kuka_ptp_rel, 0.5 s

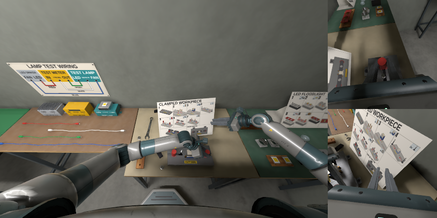R joints 9 60 -21 107 -98 49 -34, 573 -350 165, 46 55 -70, 77 -64 0, 20. L joints 35 2 -77 93 -137 57 -12, 396 -285 67, -1 -67 -74, -100 1 0, 29. Torso joints 930. Base. Head 0 48. Camera 134 -4 793, 67 0 -75, 0 -100 0

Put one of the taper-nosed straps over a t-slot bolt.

L: PTP_REL {A1 0.03, A2 0.41, A3 0.15, A4 0.57, A5 0.28, A6 0.03, A7 -0.02}
L: GRIP(44.1)
